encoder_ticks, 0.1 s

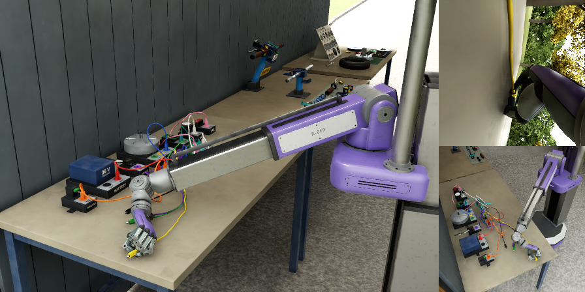R joints -26 72 306 67 -78 -168, 667 520 2, 28 76 -59, -92 38 7, 2, tips 16 33 104, 18 63 105, 6 36 87, -9 31 79, -18 33 70. Torso joints 693. Base. Camera 87 1556 805, 27 -89 -37, -95 -30 1
1748,2863,306,2811,1158,133,2,16,33,104,18,63,105,6,36,87,-9,31,79,-18,33,70,693,0,0,2048

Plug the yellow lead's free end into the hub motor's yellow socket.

1748,2861,307,2812,1158,132,0,18,35,104,18,61,103,6,37,86,-9,32,77,-18,32,70,693,0,0,2048
